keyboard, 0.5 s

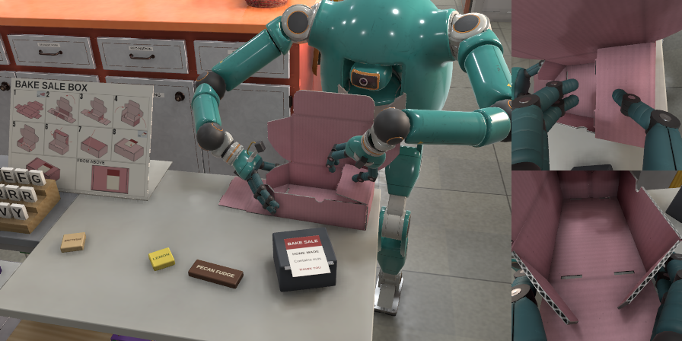R 33 812 1122, 78 54 -32, -35 -5 -93, 126, tips 0 -77 143, 12 81 142, -12 77 144. L 184 723 1069, -28 80 53, 83 47 -28, 42, tips 0 29 145, 12 -31 147, -12 -31 147. Base. Camera 1600, -3 55 83, 100 5 0

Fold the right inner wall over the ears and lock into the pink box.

R> x2 L> d99 r25 s33 i3 q1 j11 z3 thumb 0 2 1
